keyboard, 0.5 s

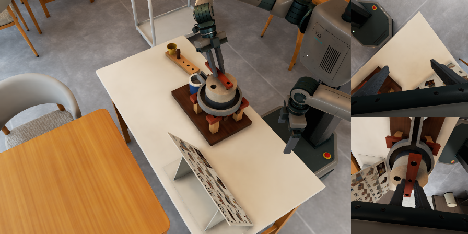R 151 960 937, 26 85 -45, 87 0 50, 25. L 380 1002 637, 0 100 0, -5 0 -100, 128. Base. Camera 1258, -3 81 59, 100 4 0

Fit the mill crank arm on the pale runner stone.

R> a1 f12 x25
